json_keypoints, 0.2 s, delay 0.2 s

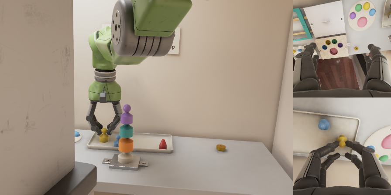R 526 100 818, 9 4 -99, -34 94 0, 13, tips 19 -14 146, 18 15 147, -18 14 146, -18 -14 146. L 387 344 987, 0 0 -100, 0 -100 0, 126, tips 18 74 147, 18 -74 147, -18 -74 147, -18 74 147. Base. Camera -271 -229 1115, 94 24 -23, 26 -97 4
{"right": {"points": [514.7, 95.3, 937.7, 531.6, 84.2, 818.3, 520.3, 115.0, 818.4], "thumb": [18.5, -13.7, 146.4], "index": [18.4, 15.0, 146.7], "middle": [-18.4, 14.3, 146.1], "ring": [-18.4, -13.6, 146.3]}, "left": {"points": [386.9, 344.1, 1106.8, 386.7, 271.1, 986.8, 386.8, 417.2, 986.8], "thumb": [18.4, 74.0, 146.6], "index": [18.4, -74.1, 146.5], "middle": [-18.4, -74.1, 146.5], "ring": [-18.4, 74.1, 146.5]}, "base": [0.0, 0.0, 0.000]}

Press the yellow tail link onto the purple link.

{"right": {"points": [514.4, 95.8, 943.1, 529.1, 90.5, 823.7, 522.2, 109.3, 823.7], "thumb": [18.5, -4.3, 143.8], "index": [18.4, 1.7, 142.2], "middle": [-18.4, 2.3, 142.1], "ring": [-18.4, -1.4, 142.3]}, "left": {"points": [386.9, 344.0, 1106.8, 386.6, 271.0, 986.8, 386.7, 417.1, 986.8]}}
